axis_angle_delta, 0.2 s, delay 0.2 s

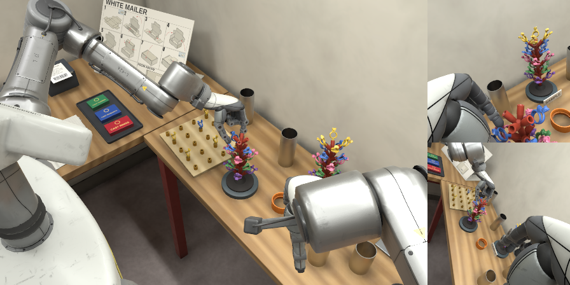R 388 -196 389, 0 0 -100, 71 70 0, 104, tips 9 -10 133, 25 112 135, 7 113 135, -11 113 131. L 604 189 182, -3 -31 -95, -98 20 -4, 13, tips 15 -29 134, 17 -70 136, 7 -47 71, -11 -45 64. Base. Camera 69 -405 960, 43 56 -71, 77 -64 -3

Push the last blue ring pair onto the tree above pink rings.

right position: 0.0 0.0 0.0; thumb: 0.0 0.0 0.0; index: 0.0 0.0 0.0; ring: 0.0 0.0 0.0
left position: 0.4 1.9 2.0; rotation: 0.44 0.13 0.89 2.3; gripper: 1.2; thumb: 0.0 0.0 0.0; index: 0.0 -0.1 0.0; middle: 0.0 0.1 0.5; ring: 0.0 0.1 0.7
base: 0.0 0.0 0.0
